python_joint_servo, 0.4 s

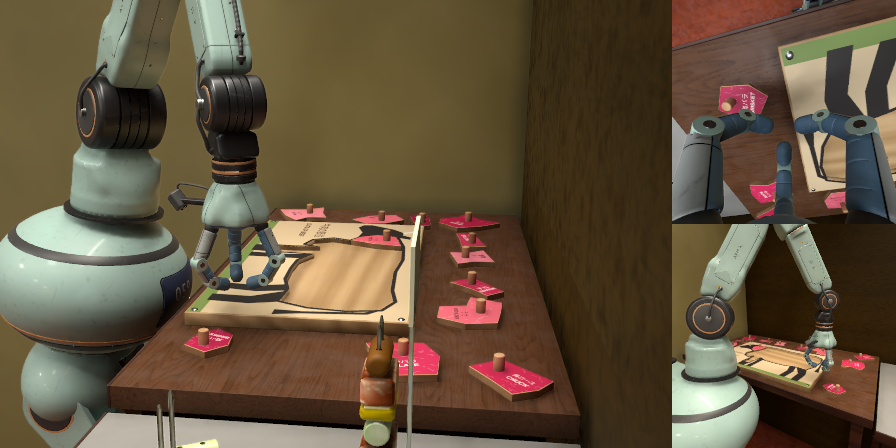R joints 46 16 131 12 29 -104, 235 -255 67, 0 1 -100, 67 74 1, 27, tips 0 -21 133, 19 11 133, -19 11 133. Torso joints 277. Base. Camera 524 -1312 424, -14 96 -24, 99 14 0
arm.servo_j([0.796, 0.279, 2.284, 0.217, 0.502, -1.814])
arm.gripper.move(0.027)
arm.move_thumb(0.000, -0.021, 0.133)
arm.move_index(0.019, 0.011, 0.133)
arm.move_middle(-0.019, 0.011, 0.133)
torso.move(0.277)
base.move(0.000, 0.000, 0.000)

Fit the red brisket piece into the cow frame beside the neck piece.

arm.servo_j([0.952, 0.412, 2.179, 0.238, 0.487, -1.964])
arm.move_index(0.019, 0.011, 0.132)
arm.move_middle(-0.019, 0.011, 0.132)
